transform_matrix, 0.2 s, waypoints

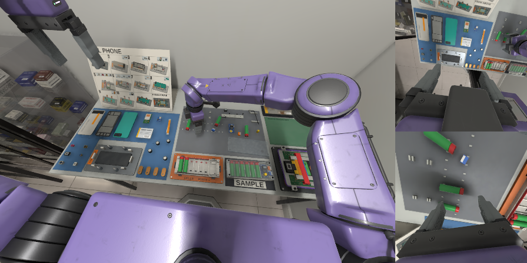R 481 65 861, 0 0 -100, -91 -42 0, 78. L 406 347 1199, 0 0 -100, 0 -100 0, 94. Base. Head 7 58. Camera 119 9 1384, 53 7 -85, 12 -99 0
right matrix: 0.416 -0.909 -0.003 0.481 -0.909 -0.416 0.001 0.065 -0.002 0.003 -1.000 0.861; gripper: 0.078
left matrix: 1.000 0.000 0.000 0.406 0.000 -1.000 0.000 0.347 0.000 0.000 -1.000 1.199; gripper: 0.094
base: 0.000 0.000 0.000
head: 0.124 1.011

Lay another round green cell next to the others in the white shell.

right matrix: 0.080 -0.997 0.006 0.506 -0.997 -0.080 0.001 0.063 -0.001 -0.006 -1.000 0.858
left matrix: 1.000 0.000 0.000 0.406 0.000 -1.000 0.000 0.347 0.000 0.000 -1.000 1.198
base: 0.001 0.000 0.000
